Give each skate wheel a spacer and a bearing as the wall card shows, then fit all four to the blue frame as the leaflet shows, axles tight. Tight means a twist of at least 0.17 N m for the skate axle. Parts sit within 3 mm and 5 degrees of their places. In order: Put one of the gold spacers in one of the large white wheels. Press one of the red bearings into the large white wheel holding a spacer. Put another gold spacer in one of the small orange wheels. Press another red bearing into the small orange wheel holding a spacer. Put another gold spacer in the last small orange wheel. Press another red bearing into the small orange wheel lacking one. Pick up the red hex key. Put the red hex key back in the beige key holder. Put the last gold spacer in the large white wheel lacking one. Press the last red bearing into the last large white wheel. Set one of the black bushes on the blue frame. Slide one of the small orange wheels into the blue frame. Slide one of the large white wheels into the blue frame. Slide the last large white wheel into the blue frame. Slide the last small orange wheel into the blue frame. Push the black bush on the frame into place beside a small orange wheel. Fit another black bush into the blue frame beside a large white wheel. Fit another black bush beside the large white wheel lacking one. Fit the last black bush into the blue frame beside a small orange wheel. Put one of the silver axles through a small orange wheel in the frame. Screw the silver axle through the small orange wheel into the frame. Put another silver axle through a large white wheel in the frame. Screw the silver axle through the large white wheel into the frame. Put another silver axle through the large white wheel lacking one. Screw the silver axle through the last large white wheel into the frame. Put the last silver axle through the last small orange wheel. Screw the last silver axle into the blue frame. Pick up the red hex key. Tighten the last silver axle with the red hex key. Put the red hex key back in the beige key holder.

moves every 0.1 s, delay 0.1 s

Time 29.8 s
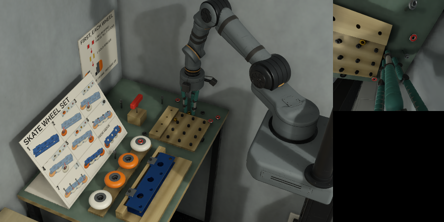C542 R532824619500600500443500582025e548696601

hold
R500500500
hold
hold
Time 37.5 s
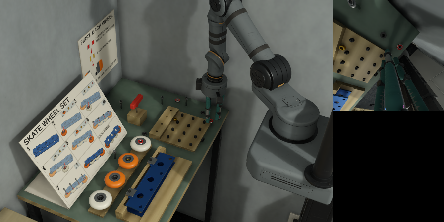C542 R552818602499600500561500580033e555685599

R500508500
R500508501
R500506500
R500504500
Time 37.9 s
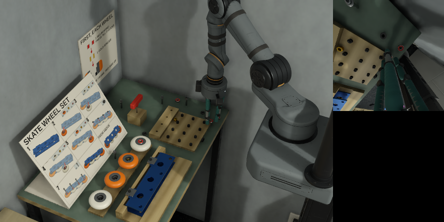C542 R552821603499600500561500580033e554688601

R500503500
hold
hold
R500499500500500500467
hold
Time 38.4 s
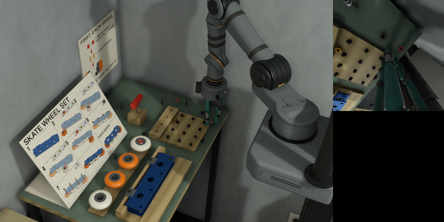C542 R552822602499600500561500580033e554689601

R500500500
hold
hold
hold
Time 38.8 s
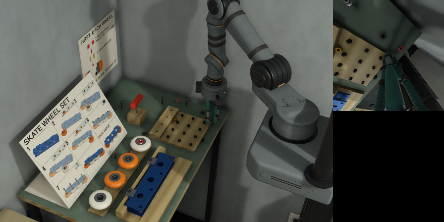C542 R552822602499600500561500580021e554689601

hold
hold
R500499500
R498491498
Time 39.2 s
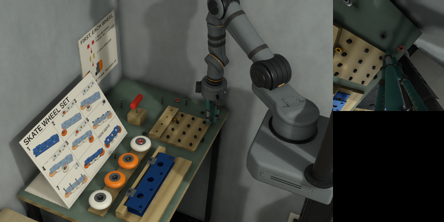C542 R552822602499600500561500580020e554689601

R493482494500501500500
R480481484500503499500
R467487475500504499500
R459492469500504499500
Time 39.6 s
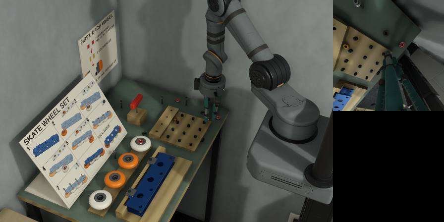C542 R549816599499600500562500578020e552683596

R458494468500504500500
R459494468500505500500
R458493468500504500500
R456493469500504500500
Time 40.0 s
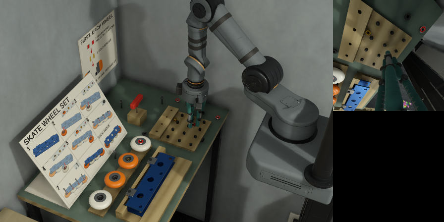C542 R531813585500600500568500574020e537681581

R456493469500504500500
R456494469500504500500
R458495468500505500500
R458495467500505500500
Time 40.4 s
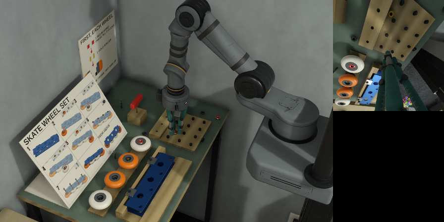C542 R512810571500600500572500570020e525679565

R458494468500504501500
R458494468500504501500
R458495468500504501500
R458495467500504501500
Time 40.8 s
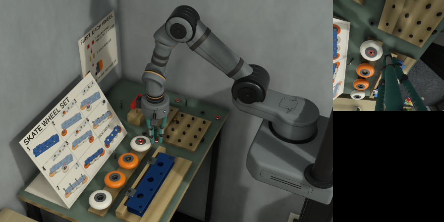C542 R496808559500600500576500565020e517680550

R458495468500504501500
R461498471500504500500
R467502476500504500500
R480509485500503501500
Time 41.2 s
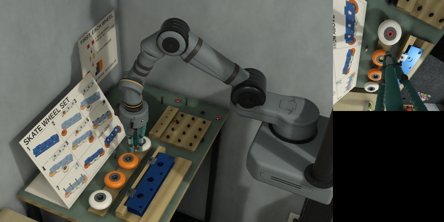C542 R476806543501600500580499560020e510684537

R492514494
R498510499
hold
hold
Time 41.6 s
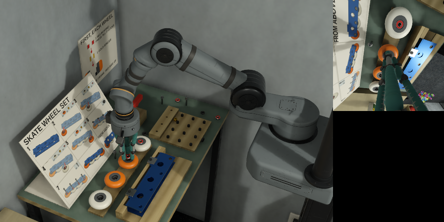C542 R471810539500600500582500557020e506689534

R500500500500501500500
hold
R500500501500500500500
hold
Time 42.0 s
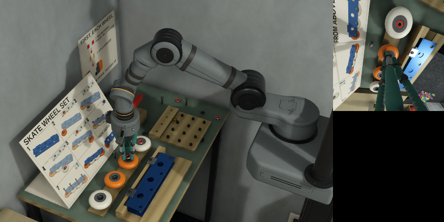C542 R471810539500600500582500557020e506689534

R501501500
R501503500
R500504500
R500503500
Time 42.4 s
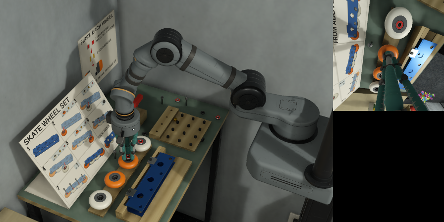C542 R471811539500600500582500557020e506690534

R500503500
R500504500
hold
hold
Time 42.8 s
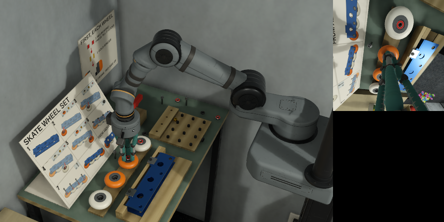C542 R471812539500600500582500557020e505691534

hold
R501500500500500500510
R500500500500500500507
hold
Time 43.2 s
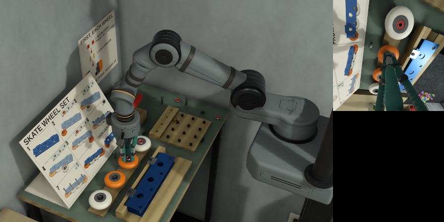C542 R471812539500600500582500557021e505691534

R500501500
R500500500
R500498500
R500496500500500500484
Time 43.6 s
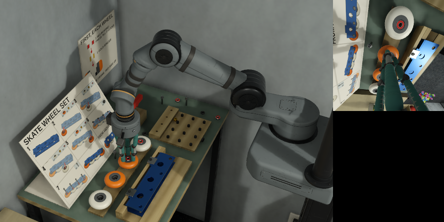C542 R471812539500600500582500557027e505691534

hold
hold
hold
hold
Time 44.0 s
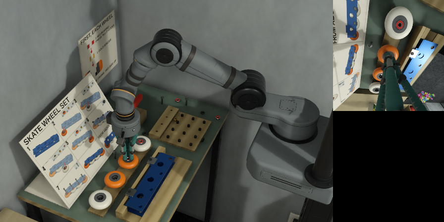C542 R471811539500600500582500557011e506690534

R500502500
R500504500
R500507500
R500509500
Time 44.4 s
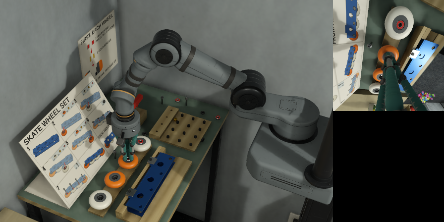C542 R471812539500600500582500557011e505691534

R500510500
R500513500
R500514500
R500515500
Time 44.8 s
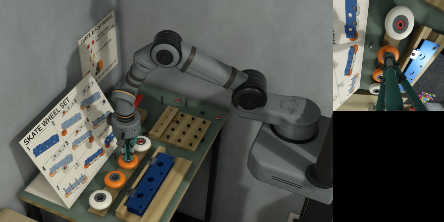C542 R471813539499600500582501557011e505691535

hold
hold
R500509500
R500504500
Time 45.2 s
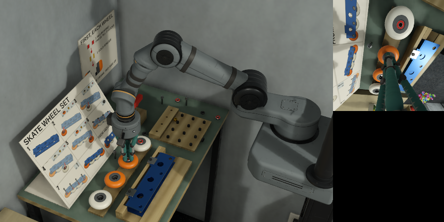C542 R471813539499600500582501557011e505692535

R500500500
R501496501500500500515
R504490505
R509485511
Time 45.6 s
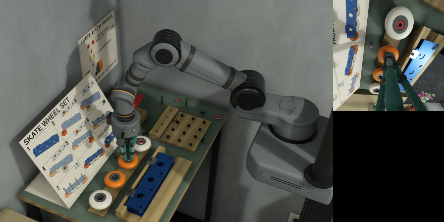C542 R471811540500600500582500557015e506690535

R517488523
R525494534
R529500540
R531503541
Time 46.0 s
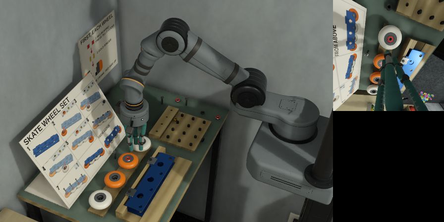C542 R479807551499600500582501557026e511685541

R531504541
R531503541
R531504541
R531504541
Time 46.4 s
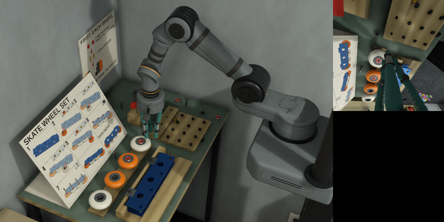C542 R493809569499600500582501557026e517683556

R531504541
R531504541
R531505541
R530506540
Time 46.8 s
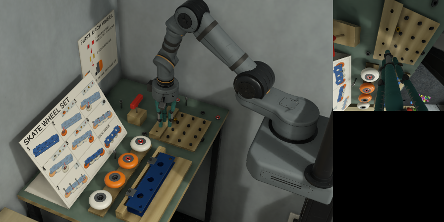C542 R506811587499600500582500557026e526683571

R526508536
R522510530
R516512520
R508512511500499500500
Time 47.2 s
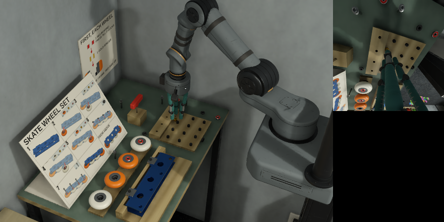C542 R517814601500600500582500557026e534686584

R503508504
hold
hold
R500500500
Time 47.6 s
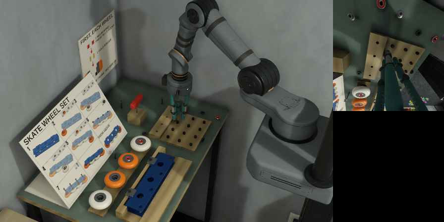C542 R519817603500600500582501558026e535689587

R500501500
R499503500
R499506500
R499507500
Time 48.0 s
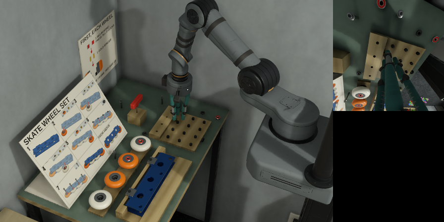C542 R518818603500600500582500558026e535689587

R499506499
R500505499
R500504500
hold
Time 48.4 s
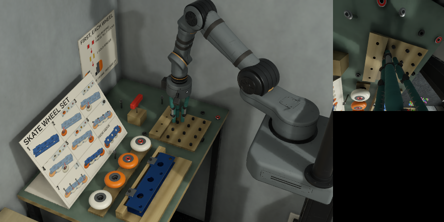C542 R518821603500600500582500558026e534692588

R500501500
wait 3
R499500501
R499500501500500500474
R499500501
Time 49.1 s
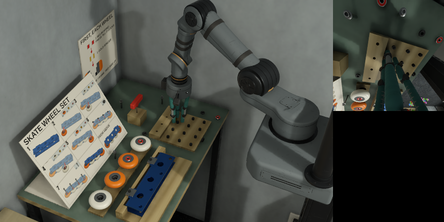C542 R518821603500600500582500558026e533692588

hold
hold
hold
hold
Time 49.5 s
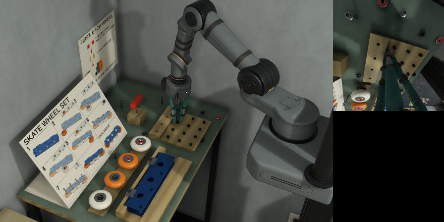C542 R518821603500600500582500558018e533692588

R500499499
R498490496
R494481492
R487478479
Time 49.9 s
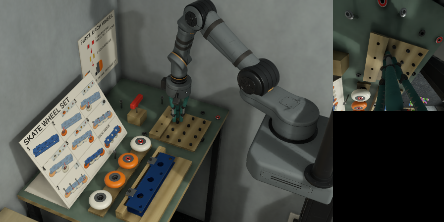C542 R517819603499600500582501558017e534691587

R479480466
R473485458
R472491456500500499500
R472494455
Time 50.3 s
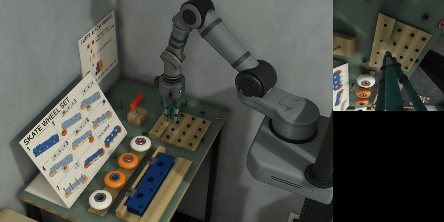C542 R509811590499600500582500558017e529683575

R472496455
R471496454
R471496455
R471496455
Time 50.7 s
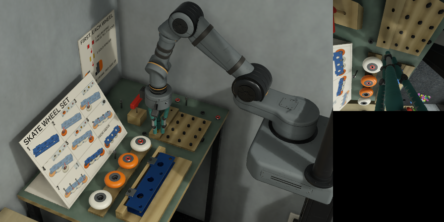C542 R497809570500600500582500558018e520682559

R471496455
R472497455
R471497455
R471496455
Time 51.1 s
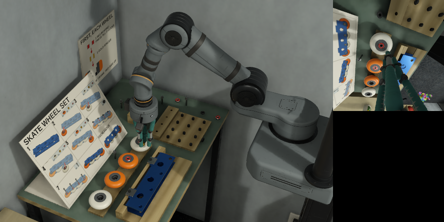C542 R485807550500600500582500558018e513682543

R471496455
R471496455
R471497456
R474500459
